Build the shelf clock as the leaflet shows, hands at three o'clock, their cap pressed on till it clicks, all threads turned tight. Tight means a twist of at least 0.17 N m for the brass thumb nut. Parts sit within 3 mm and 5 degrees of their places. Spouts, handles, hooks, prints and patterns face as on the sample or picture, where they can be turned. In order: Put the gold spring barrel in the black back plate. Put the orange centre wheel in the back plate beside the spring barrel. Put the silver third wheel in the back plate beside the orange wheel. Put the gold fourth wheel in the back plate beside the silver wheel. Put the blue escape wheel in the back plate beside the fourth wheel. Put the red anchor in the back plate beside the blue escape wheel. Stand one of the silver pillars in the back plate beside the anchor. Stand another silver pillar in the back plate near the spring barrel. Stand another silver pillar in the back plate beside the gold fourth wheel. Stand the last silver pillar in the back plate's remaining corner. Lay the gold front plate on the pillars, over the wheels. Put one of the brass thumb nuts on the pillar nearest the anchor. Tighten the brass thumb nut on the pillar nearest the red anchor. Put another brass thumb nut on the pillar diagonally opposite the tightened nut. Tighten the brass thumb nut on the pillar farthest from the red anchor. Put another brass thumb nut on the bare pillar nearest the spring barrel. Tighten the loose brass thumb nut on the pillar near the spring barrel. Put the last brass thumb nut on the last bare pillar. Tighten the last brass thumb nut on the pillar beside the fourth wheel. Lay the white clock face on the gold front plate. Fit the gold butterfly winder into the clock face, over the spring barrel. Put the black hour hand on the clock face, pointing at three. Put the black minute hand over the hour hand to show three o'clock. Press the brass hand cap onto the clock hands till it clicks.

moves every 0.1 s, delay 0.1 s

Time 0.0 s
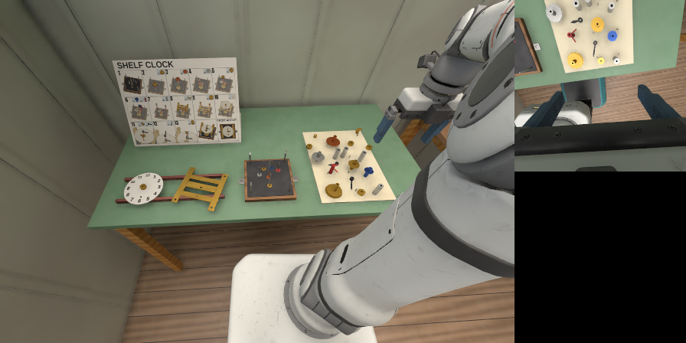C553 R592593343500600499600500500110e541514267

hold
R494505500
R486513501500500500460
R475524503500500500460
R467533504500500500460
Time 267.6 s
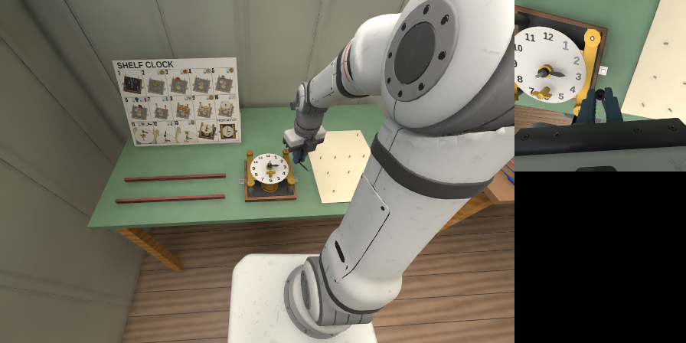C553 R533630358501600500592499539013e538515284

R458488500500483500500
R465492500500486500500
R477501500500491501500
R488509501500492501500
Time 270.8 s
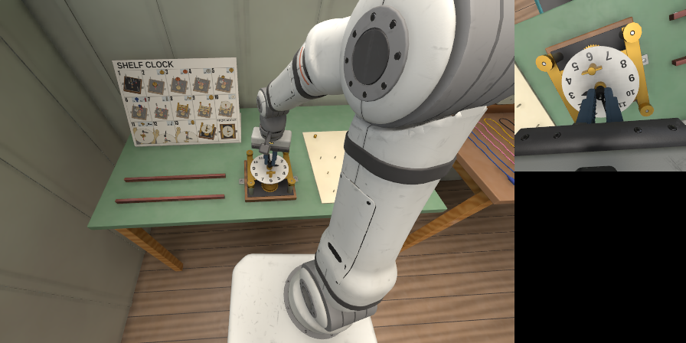C553 R512634358501600499401501517012e532517289

hold
hold
R500501500500500500510
R500501500500500500509
hold
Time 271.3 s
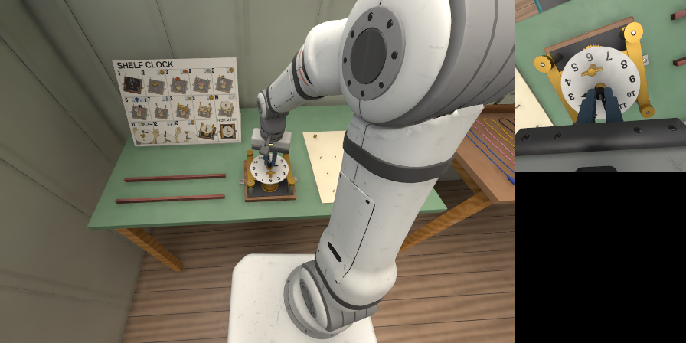C553 R512635358501600500401501517014e532517289

hold
hold
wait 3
R500488500
R501477502
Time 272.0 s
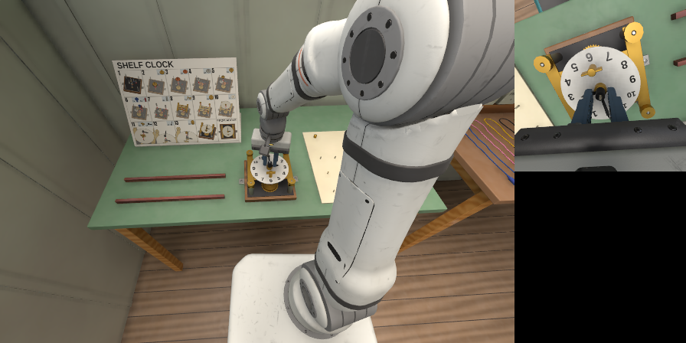C553 R512635358501600500401501517021e532517289

R508474508500504500500
R516481517500508500506
R526495528500513500500
R533508535500517500500
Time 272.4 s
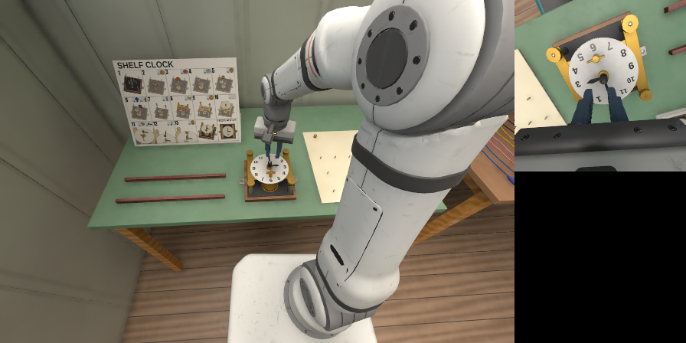C553 R516626362501600500403501522024e534516286

R536516539500518500500
R537516540500519500500
R537516540501519500500
R537516540501519500500
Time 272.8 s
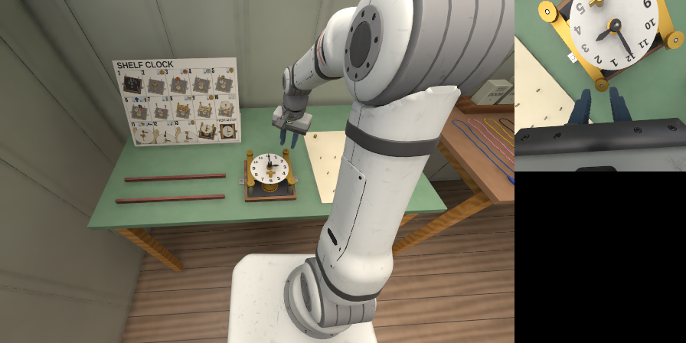C553 R530631377500600499412501547027e536520301

R537516539500519500500
R537516540500519500500
R537516540501519499500
R536516539501519499500
